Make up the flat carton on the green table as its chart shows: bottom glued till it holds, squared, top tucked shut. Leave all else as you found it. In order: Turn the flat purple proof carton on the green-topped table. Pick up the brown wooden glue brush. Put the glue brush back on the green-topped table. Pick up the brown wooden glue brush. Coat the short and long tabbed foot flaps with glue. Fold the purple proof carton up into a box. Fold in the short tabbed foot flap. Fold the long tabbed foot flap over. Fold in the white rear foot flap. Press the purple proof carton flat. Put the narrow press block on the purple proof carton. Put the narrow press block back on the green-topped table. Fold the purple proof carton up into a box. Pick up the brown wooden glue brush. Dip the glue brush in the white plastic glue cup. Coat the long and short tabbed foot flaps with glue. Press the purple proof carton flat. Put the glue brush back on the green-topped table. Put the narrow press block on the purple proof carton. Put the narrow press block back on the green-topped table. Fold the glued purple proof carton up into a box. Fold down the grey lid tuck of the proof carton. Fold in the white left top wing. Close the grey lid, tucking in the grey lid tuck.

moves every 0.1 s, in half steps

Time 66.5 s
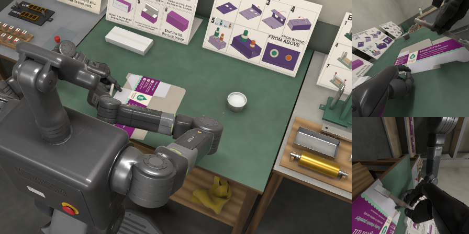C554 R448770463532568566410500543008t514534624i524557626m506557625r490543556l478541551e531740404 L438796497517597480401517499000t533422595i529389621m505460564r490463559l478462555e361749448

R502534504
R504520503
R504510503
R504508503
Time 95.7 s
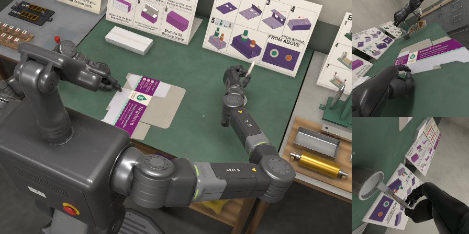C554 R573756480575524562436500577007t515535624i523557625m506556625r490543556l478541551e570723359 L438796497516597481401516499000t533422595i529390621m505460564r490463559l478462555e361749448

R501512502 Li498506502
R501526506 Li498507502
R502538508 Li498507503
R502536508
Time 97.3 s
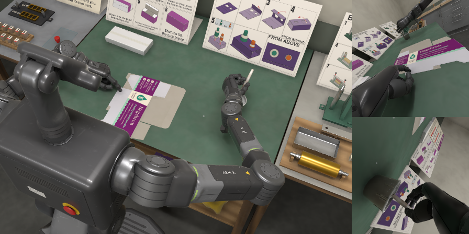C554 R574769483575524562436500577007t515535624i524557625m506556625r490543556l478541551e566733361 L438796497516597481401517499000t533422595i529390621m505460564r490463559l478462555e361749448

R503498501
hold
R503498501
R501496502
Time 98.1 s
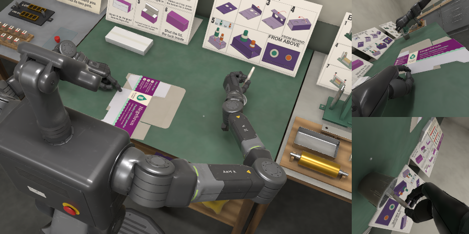C554 R575766483575524562436500577006t515535624i524557625m506556625r490543556l478541551e567731361 L438796497516597481401517499000t533422595i529390621m505460564r490463559l478462555e361749448

R499474498
R502472499
R500474500
R500474500
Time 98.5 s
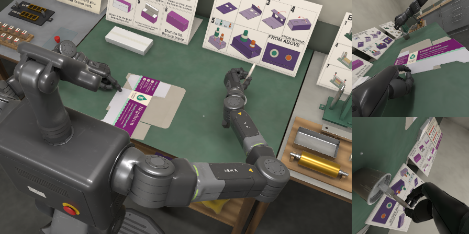C554 R575761483575524562436500577006t515535624i524557625m506556625r490543556l478541551e568728361 L438796497516597481401517499000t533422595i529390621m505460564r490463559l478462555e361749448

R499476498
R499476498 Li499506502
R500482500
hold
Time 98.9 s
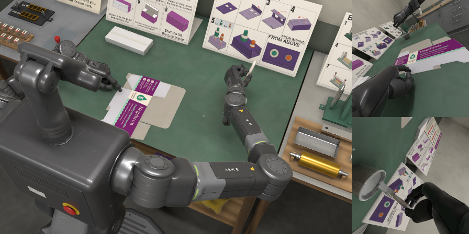C554 R575758483575524562436500577006t515535624i524557625m506556625r490543556l478541551e569725361 L438796497516597481401516499000t533422595i529390621m505460564r490463559l478462555e361749448

hold
hold
hold
hold
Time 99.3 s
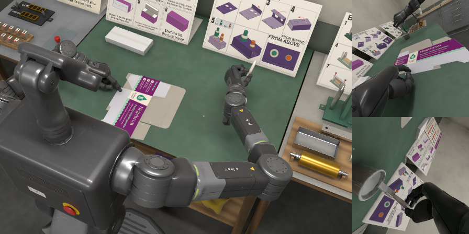C554 R575758483575524562436500577006t515535624i524557625m506556625r490543556l478541551e569725361 L438796497516597481401517499000t533422595i529390621m505460564r490463559l478462555e361749448

hold
hold
Li498505502
Rt502508498i498494498
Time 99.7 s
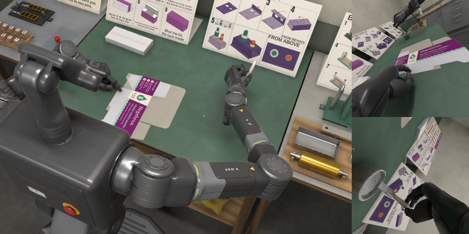C554 R575758483575524562436500577006t515535624i524557625m506556625r490543556l478541551e569725361 L438796497516597481401517499000t533422595i529390621m505460564r490463559l478462555e361749448

hold
hold
hold
hold
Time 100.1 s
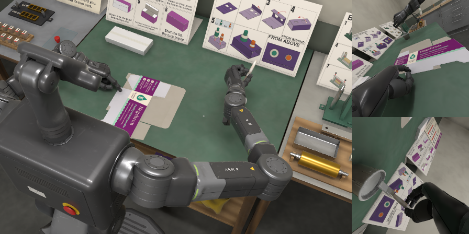C554 R575758483575524562436500577007t515535625i524557625m506556625r490543556l478541551e569725361 L438796497516597481401517499000t533422595i529390621m505460564r490463559l478462555e361749448

hold
hold
hold
hold
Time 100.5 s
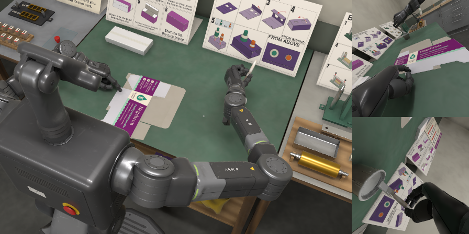C554 R575758483575524562436500577007t515535625i524557625m506556625r490543556l478541551e569725361 L438796497516597481401517499000t533422595i529390621m505460564r490463559l478462555e361749448

R499498498
hold
hold
hold
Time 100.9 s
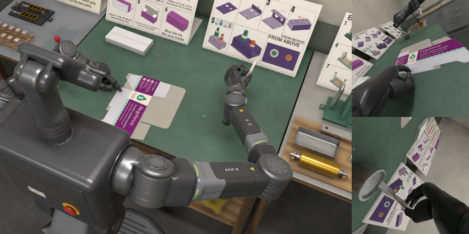C554 R575758483575524562436500577007t515535625i524557625m506556625r490543556l478541551e569725361 L438796497516597481401517499000t533422595i529390621m505460564r490463559l478462555e361749448

hold
hold
hold
hold
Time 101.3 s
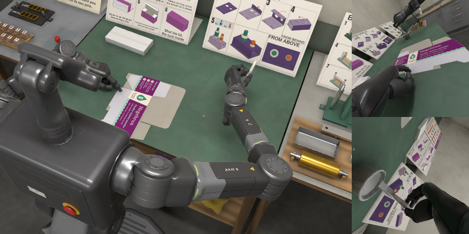C554 R575758483575524562436500577007t515535625i524557625m506556625r490543556l478541551e569725361 L438796497516597481401517499000t533422595i529390621m505460564r490463559l478462555e361749448

hold
hold
hold
hold
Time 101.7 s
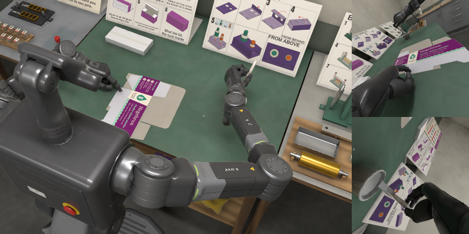C554 R575758483575524562436500577007t515535625i524557625m506556625r490543556l478541551e569725361 L438796497516597481401517499000t533422595i529390621m505460564r490463559l478462555e361749448

hold
hold
hold
hold
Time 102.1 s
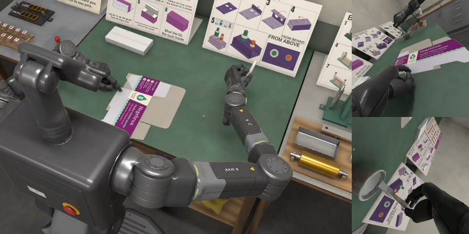C554 R575758483575524562436500577007t515535625i524557625m506556625r490543556l478541551e569725361 L438796497516597481401517499000t533422595i529390621m505460564r490463559l478462555e361749448

hold
Li499505501
R495494498
R475470494498496501500
